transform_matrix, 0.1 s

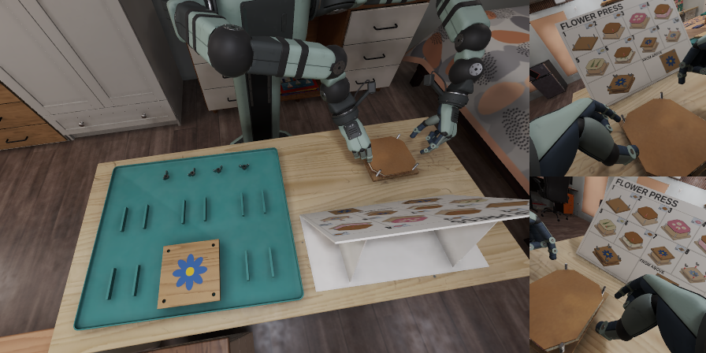R 468 199 71, 2 45 -89, 100 -7 -2, 30, tips 13 10 105, 12 69 106, 5 37 62, -9 34 55. L 479 362 69, -4 -49 -87, -100 7 1, 29, tips 12 -10 104, 13 -69 105, 5 -36 62, -9 -34 55. Base. Camera 806 -150 619, -51 9 -85, 23 97 -4
right matrix: 0.073 0.997 0.019 0.468 0.889 -0.073 0.453 0.199 0.453 -0.016 -0.891 0.071; gripper: 0.030; thumb: 0.013 0.010 0.105; index: 0.012 0.069 0.106; middle: 0.005 0.037 0.062; ring: -0.009 0.034 0.055
left matrix: -0.055 -0.998 -0.040 0.479 -0.871 0.067 -0.486 0.362 0.488 0.008 -0.873 0.069; gripper: 0.029; thumb: 0.012 -0.010 0.104; index: 0.013 -0.069 0.105; middle: 0.005 -0.036 0.062; ring: -0.009 -0.034 0.055
base: 0.000 0.000 0.000

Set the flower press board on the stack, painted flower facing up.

right matrix: 0.073 0.997 0.019 0.470 0.888 -0.074 0.455 0.196 0.455 -0.016 -0.890 0.071; thumb: 0.014 0.010 0.105
left matrix: -0.055 -0.998 -0.041 0.480 -0.872 0.068 -0.484 0.359 0.486 0.009 -0.874 0.070; thumb: 0.013 -0.010 0.104; index: 0.012 -0.069 0.105
base: 0.009 -0.028 -0.061
